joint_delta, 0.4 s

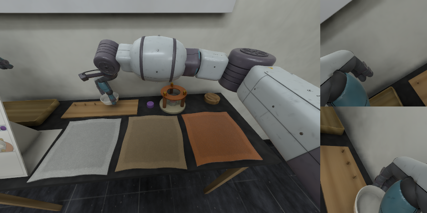R joints 127 15 -87 98 64 -67 48, 736 223 74, 1 0 -100, 77 64 1, 81, tips 22 7 153, 30 108 154, 6 108 155. L joints 79 69 0 105 71 -101 15, 659 558 259, 0 0 -100, -100 0 0, 119, tips 21 13 152, 30 -130 154, 6 -130 154. Torso joints 279. Base. Head -5 42. Camera 262 -7 415, 74 -6 -67, -9 -100 0

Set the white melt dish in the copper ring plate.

R519545513534531491483485t501516500i500489500m500495499 L501500499500500499500500
